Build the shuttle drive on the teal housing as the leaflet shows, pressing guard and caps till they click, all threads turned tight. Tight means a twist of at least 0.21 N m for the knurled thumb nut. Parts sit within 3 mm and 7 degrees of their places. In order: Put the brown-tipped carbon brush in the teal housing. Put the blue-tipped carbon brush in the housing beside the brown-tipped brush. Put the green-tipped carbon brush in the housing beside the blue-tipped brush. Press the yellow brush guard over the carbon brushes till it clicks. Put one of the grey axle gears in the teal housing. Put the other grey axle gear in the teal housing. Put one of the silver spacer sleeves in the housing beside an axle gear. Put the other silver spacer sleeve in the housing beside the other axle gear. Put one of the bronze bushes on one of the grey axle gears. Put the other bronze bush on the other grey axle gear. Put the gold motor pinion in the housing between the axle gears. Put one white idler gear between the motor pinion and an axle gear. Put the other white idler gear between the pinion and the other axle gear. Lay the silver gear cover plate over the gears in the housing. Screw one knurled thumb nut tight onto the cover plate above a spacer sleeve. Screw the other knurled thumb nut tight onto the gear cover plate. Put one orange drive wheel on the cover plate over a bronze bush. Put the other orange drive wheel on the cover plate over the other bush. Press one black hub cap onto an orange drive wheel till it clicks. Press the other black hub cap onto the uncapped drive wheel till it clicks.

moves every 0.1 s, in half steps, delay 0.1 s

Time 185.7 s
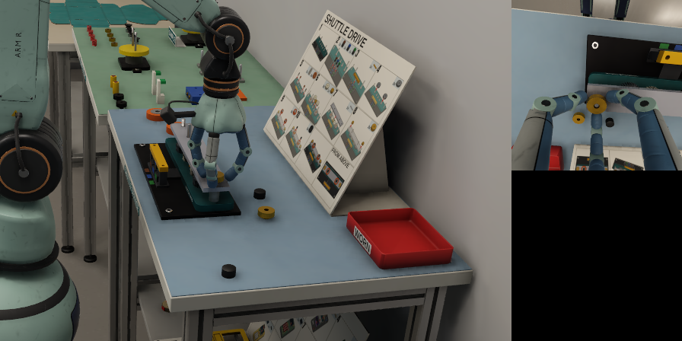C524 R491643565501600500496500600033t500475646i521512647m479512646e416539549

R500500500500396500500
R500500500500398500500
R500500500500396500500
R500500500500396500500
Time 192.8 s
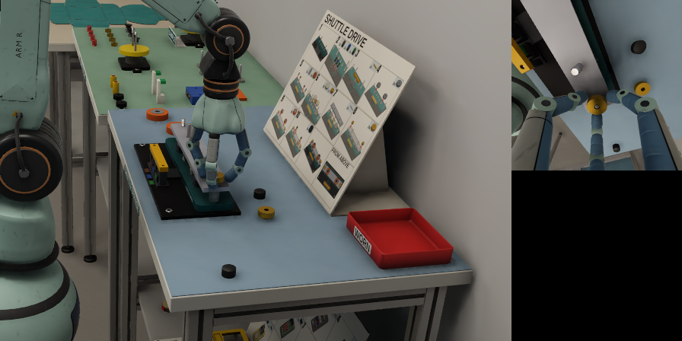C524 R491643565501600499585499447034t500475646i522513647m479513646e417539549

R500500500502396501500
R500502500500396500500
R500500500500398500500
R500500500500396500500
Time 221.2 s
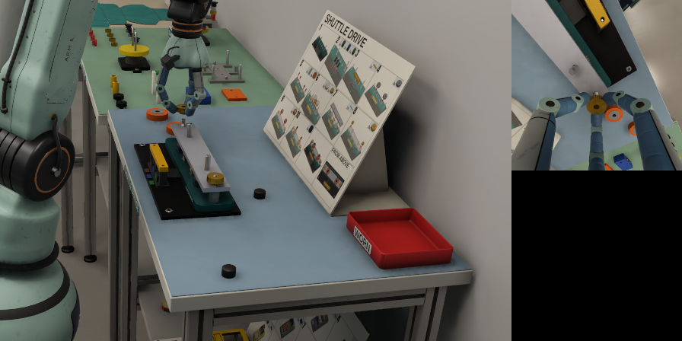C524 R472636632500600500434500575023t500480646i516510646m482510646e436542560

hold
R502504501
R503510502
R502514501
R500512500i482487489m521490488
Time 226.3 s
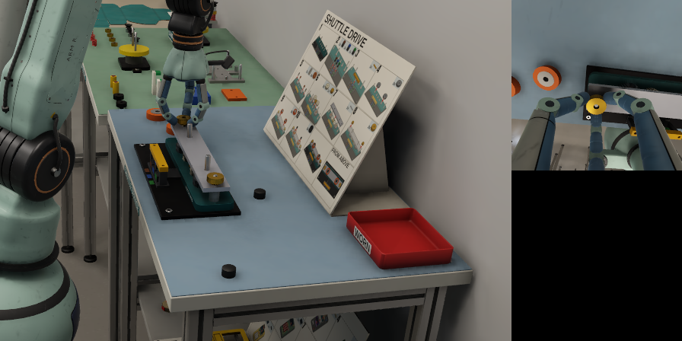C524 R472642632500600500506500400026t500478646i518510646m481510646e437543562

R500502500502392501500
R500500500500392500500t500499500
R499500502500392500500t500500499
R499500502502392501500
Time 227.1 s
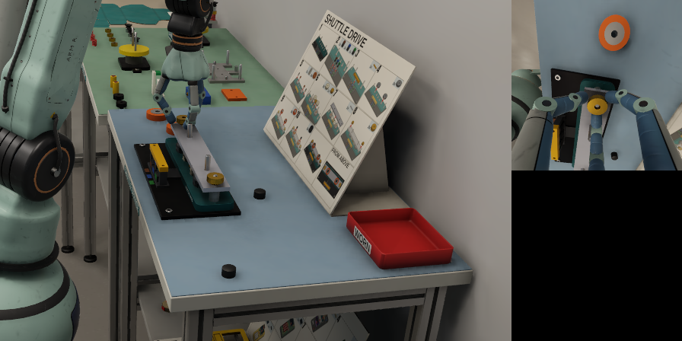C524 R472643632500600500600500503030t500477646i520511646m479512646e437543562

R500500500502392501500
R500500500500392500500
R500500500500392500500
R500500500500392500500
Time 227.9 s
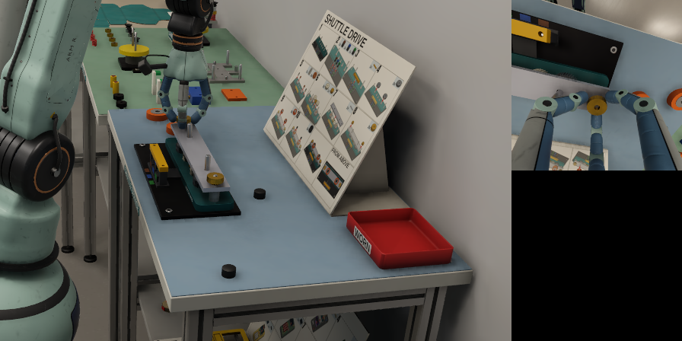C524 R472643632500600501489499599031t500476646i521512646m479512646e437543562

R500500500500392500500
R500500500500392500500
R500500500502392501500t500499501
R500500500502390501500
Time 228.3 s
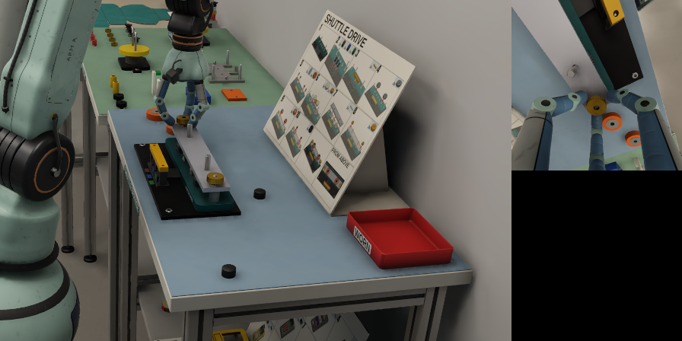C524 R472643632500600500420500559034t500475646i522512646m478512646e437543562

R500500500500392500500
R500500500500394500500
R500500500502392501500
R501500498502392501500
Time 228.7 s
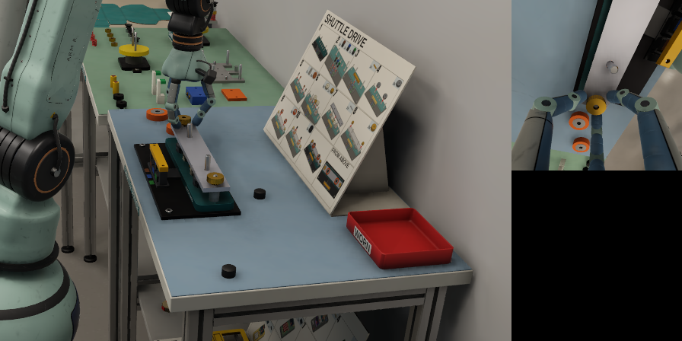C524 R472643632500600500404500470034t500474647i522513646m478512646e437543562

R501500498503400500500
R500500500501438498500
R500500500500478500500
hold
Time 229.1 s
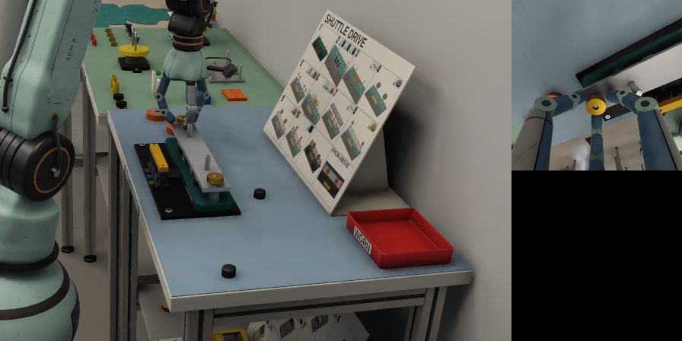C524 R472643632500600500437500422034t500474647i522513646m478512646e437543562

R500500500
Rt500506500i496498500m504498500
hold
Rt500506500i496498500m504498500
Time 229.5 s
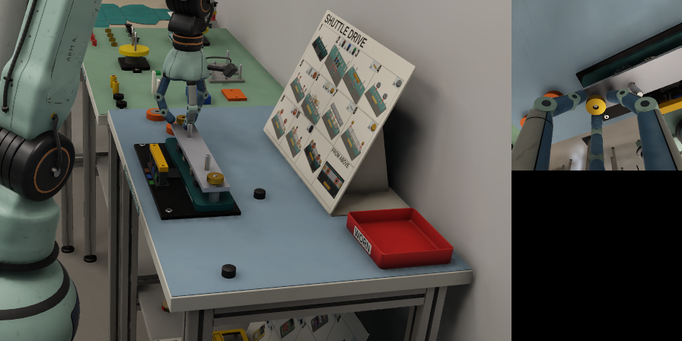C524 R472643632500600500437500423030t500477647i520512646m480512646e437543562

Rt500500499i496498500m504498500
Ri496497500m499500500
Rt500508497i493496497m507495497
Rt500516494i487492492m514491492
Rm515491492
R500500500500508500500
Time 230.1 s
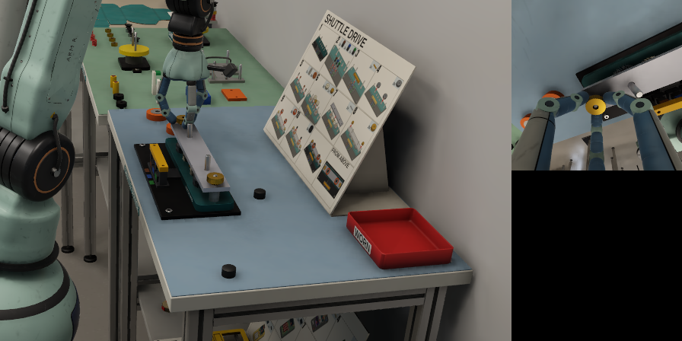C524 R472643632500600500437500423025t500479647i517510646m482510646e437543562

R498500499500546500500
R498500499498586499500
R500498500498604499500t500514494i486492493m513489492
R500498500500610500500t500516493i485492492m515488491
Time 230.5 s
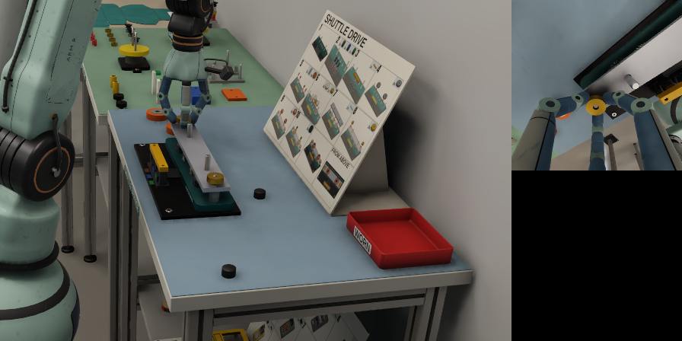C524 R472643632500600500410500457024t500479647i517509646m483512646e437543562

R500500500500612500500t500517492i483490490m517486489
R500500500497612500500t500518492i482489489m518486489
R500498500497610500500m518485489
R500498500500610500500
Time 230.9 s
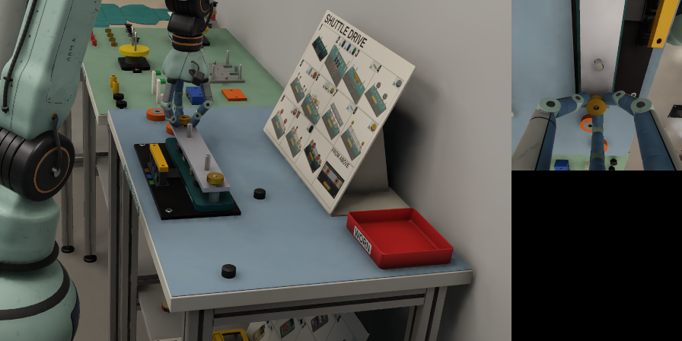C524 R472643632500600500404500529024t500480647i516510646m483512646e437543562

R501500498500608500500
R501500498498608499500
R501498498498610499500
R501498498500608500500
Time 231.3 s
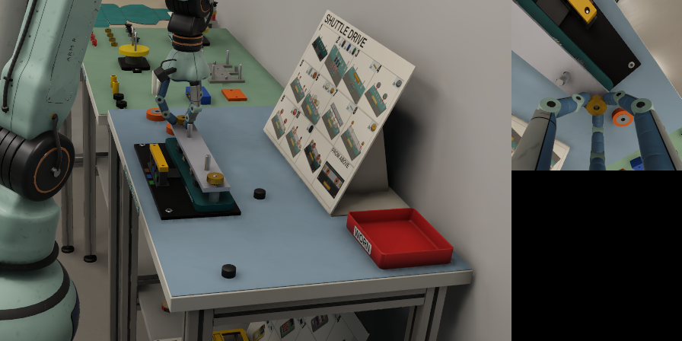C524 R472643632500600500457500590023t500480646i516510646m483512646e437543562

R501500498500608500500
R500500497499612502500t500516492i481489489m517484488
R500498497499610502500
R500498497498610499500
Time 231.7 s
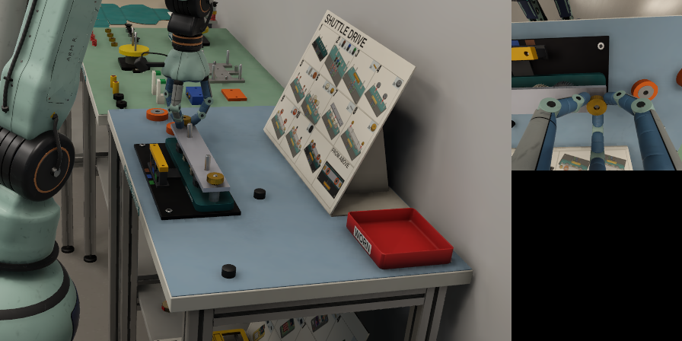C524 R472643632500600500538500593024t500480646i517510646m483512646e437543562

R500500497498610499500
R500500497500610500500
R500498497500610500500
R500498497498610499500
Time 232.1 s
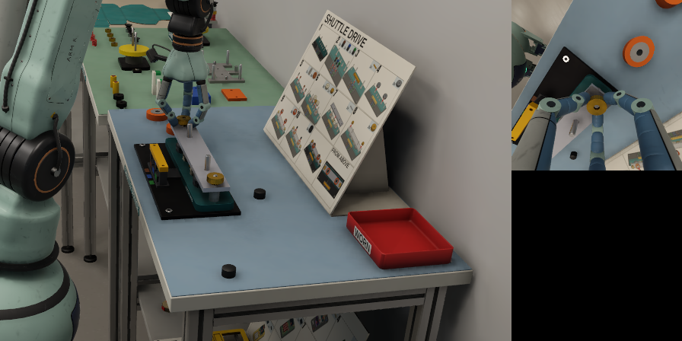C524 R472643632500600500594500534023t500480646i517510646m483511646e437543562

R500498497498610499500i480490489m516484489
R498498499500608500500
R498498499500608500500
R500498497500610500500
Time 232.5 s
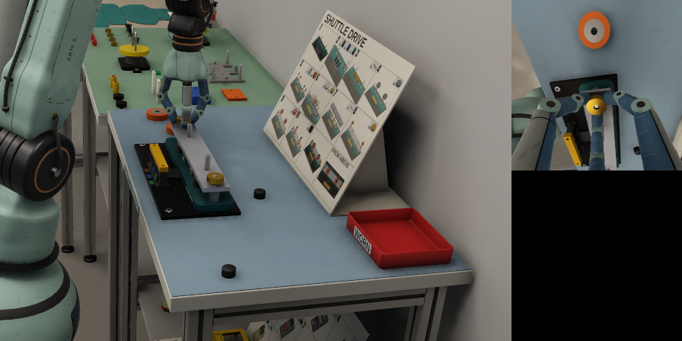C524 R472643632500600500589500454023t500480646i517510646m483511646e437543562

R498500499498610499500
R498500499497608500500
R498498499500610500500
R498498499500604500500
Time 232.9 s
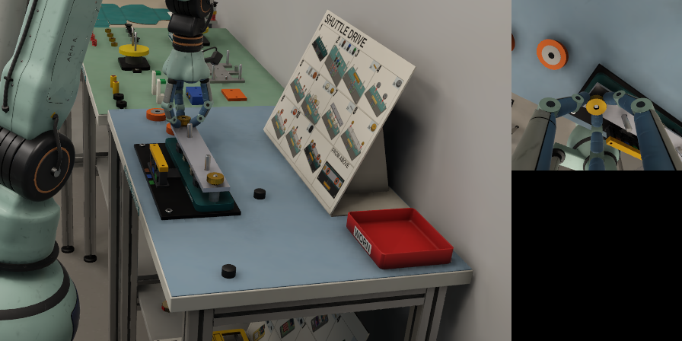C524 R472643632500600500515500401023t500480647i517510646m483510646e437543562

R498498499500562500500
R498498499498522499500
hold
hold
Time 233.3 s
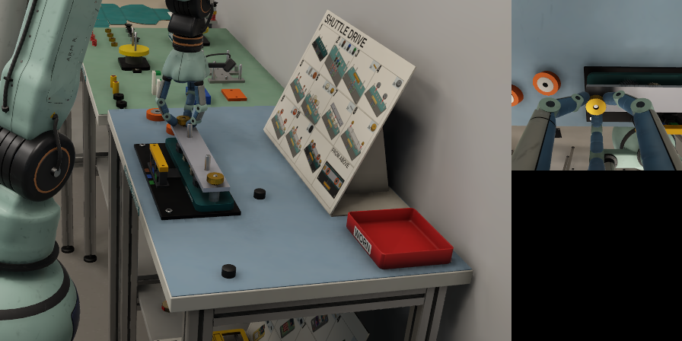C524 R472643632501600500476500403024t500479647i516509646m483510646e437543562

R500498500499492502500t500513495i485493493m513489493
R500500500499480502500t500505498i495497498m505496498
R498500499502446501500t500499500i501500500m499500500
R498500499502410501500t500497500i503501500m498501500
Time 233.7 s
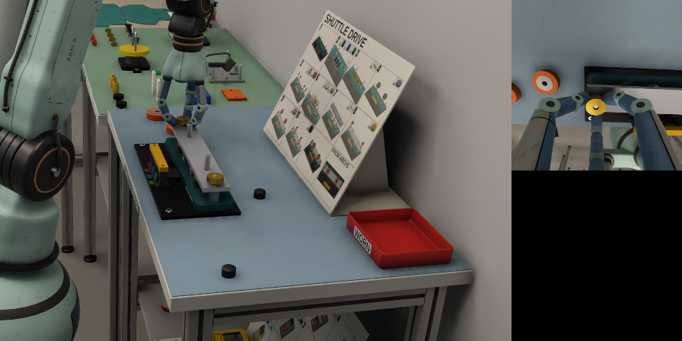C524 R472643632500600500488500401025t500478647i517511646m482510646e437543562

R498500499500394500500t500497500i503501500m497502500
R499500502500390500500m498502500
R500500500502392501500
R500500500502392501500
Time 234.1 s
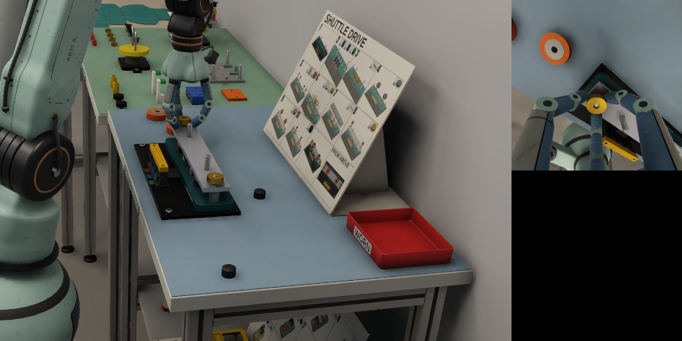C524 R472643632500600500554500416031t500475647i520512646m480512646e437543562

R500500500502392501500
R500500500502392501500
R500500500500390500500
R500500500500392500500
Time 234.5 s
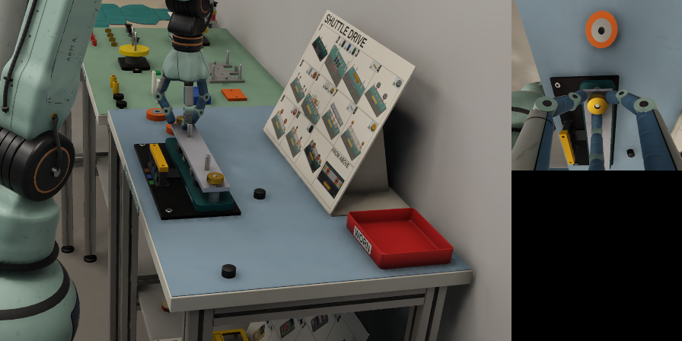C524 R472643632500600500598500482032t500475647i520512646m479512646e437543562

R500500500502390501500i500499499
R500500500502392501500
R500500500500394500500
R500500500500392500500
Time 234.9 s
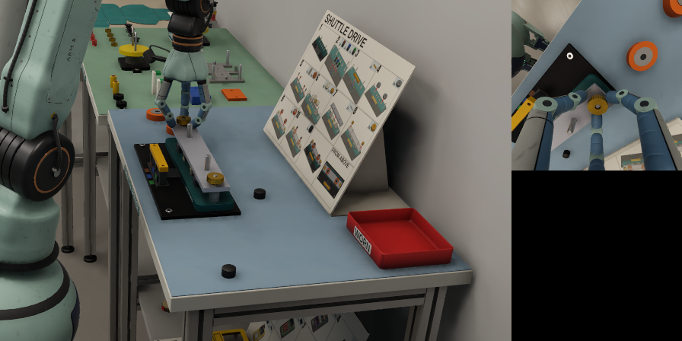C524 R472643632500600500579500561032t500475647i520512646m479512646e437543562

R500500500502390501500
R500500500502392501500
R500500500500392500500i501501501m499500500
R500500500500392500500
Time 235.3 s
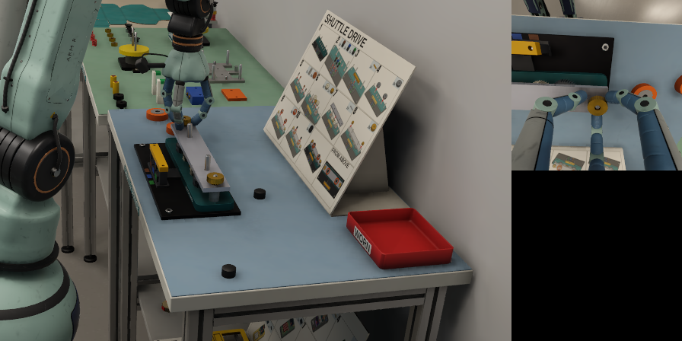C524 R472643632500600500499500600032t500475647i520512646m479512646e437543562

R500500500502390501500
R500500500502390501500
R500500500500392500500m500501500
R500500500500394500500
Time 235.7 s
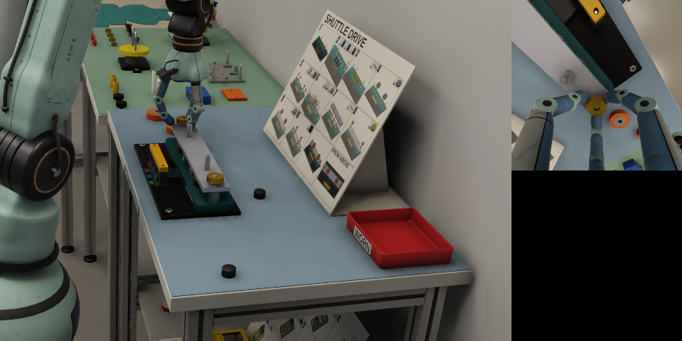C524 R472643632500600500433500574033t500475647i521512646m479512646e437543562

R500500500502394501500
R500500500502390501500m499500500
R500500500501392498500
R500500500501392498500
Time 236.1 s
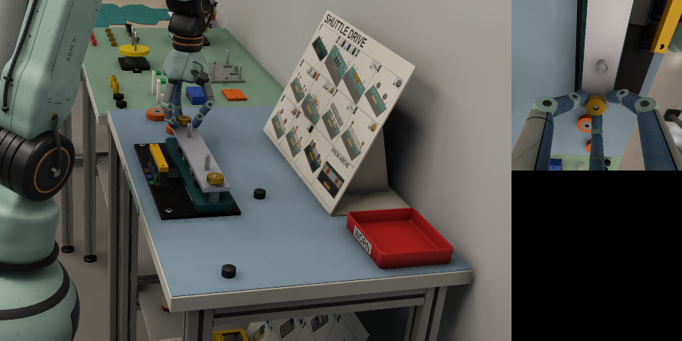C524 R472643632500600500400500491034t500475647i521512646m478513646e437543562

R500498500502390501500
R500500500502400501500
R500500500500438500500
R500500500500478500500
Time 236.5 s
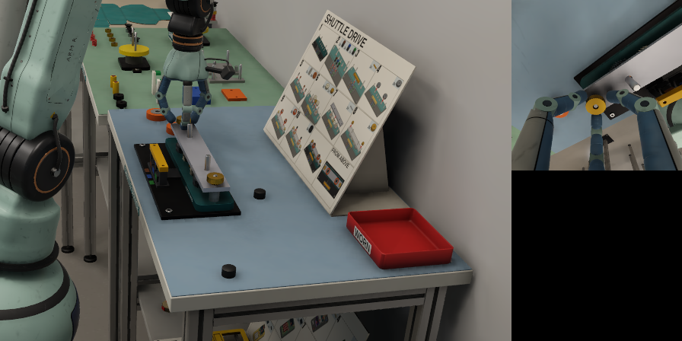C524 R472643632500600500434500425034t500475647i521512646m478513646e437543562

hold
hold
Rt500506499i496498500m504498500
hold
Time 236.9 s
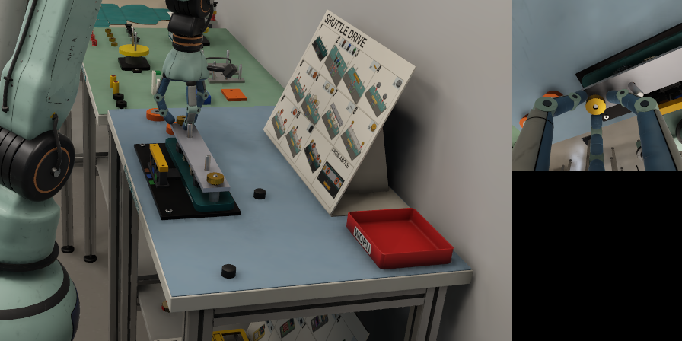C524 R472643632500600500437500422033t500476647i521512647m478512646e437543562

Rt500506500i496497500
Rt500499500i496497500m504498500
Rt500499499i498499500m500500501
Rt500508497i493496497m507496497
Rt500515494i486492492m514492492
Rt500519492i480489488m520488488
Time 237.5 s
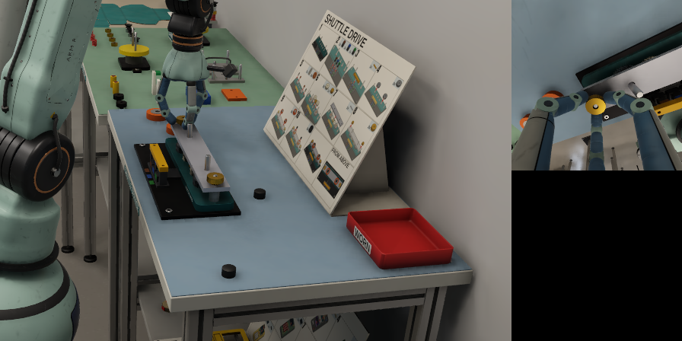C524 R472643632500600500437500423025t500478647i517510647m482510647e437543562

R500500500500508500500m519489489
R500500500500546500500i482489489
R500498500500586500500
R498498499498606499500m518488489
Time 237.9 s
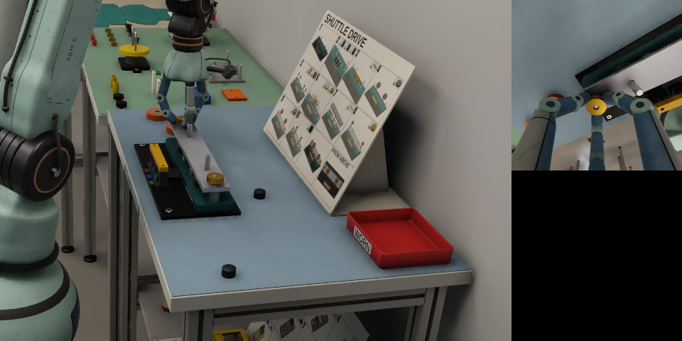C524 R472643632500600500426500433023t500480646i516509646m483511646e437543562

R498500499498610499500
R500500500500610500500
R500498500500610500500
R501498498497610500500
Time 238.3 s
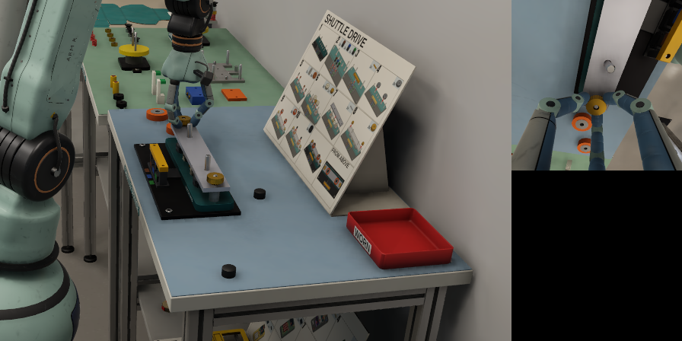C524 R472643632500600501402500519023t500480646i516509646m483511646e437543562

R501500498497608500500
R501500498500608500500
R500498497500608500500
R500498497500610500500i481489489m517486490
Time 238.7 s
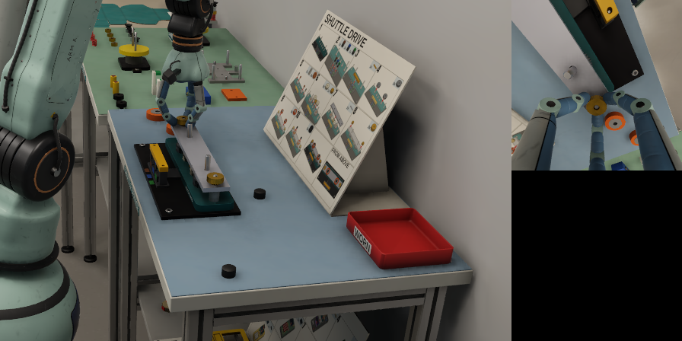C524 R472643632500600500438500579023t500480646i517510646m483511646e437543562

R500500500498610499500
R500498497498612499500
R500498497500610500500
R501500498500610500500
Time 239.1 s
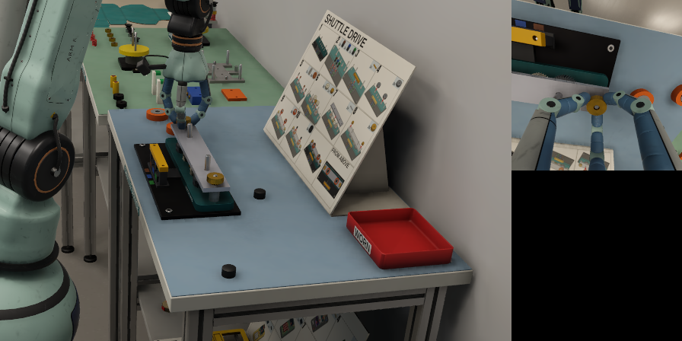C524 R472643632501600500517500599023t500481646i516510646m483511646e437543562

R501500498499612502500
R500498497499612502500
R500498497498610499500
R500500497498610499500
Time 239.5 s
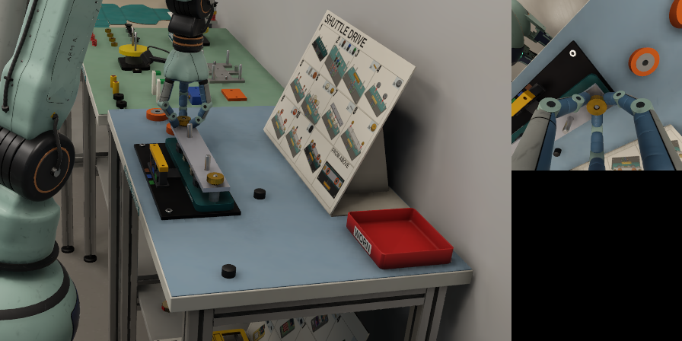C524 R472643633500600500585500553023t500481646i517510646m483511646e437543563

R500500497500610500500
R500498497500608500500
R500498497498608499500
R498500499498608499500
